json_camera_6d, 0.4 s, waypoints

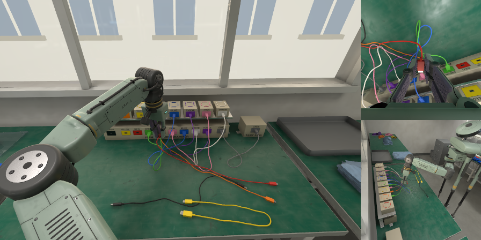R -85 55 695, 6 76 65, -92 -20 32, 16. Base. Camera 568, 0 -84 -54
{"arm": {"position": [-0.085, 0.055, 0.695], "rotation": [-0.376, 0.620, -0.689, -0.925, -0.205, 0.321], "gripper": 0.016}, "base": [0.000, 0.000, 0.000]}

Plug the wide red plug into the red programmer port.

{"arm": {"position": [-0.209, 0.079, 0.773], "rotation": [0.023, 0.661, -0.750, -1.000, 0.009, -0.022], "gripper": 0.000}, "base": [0.000, 0.000, 0.000]}
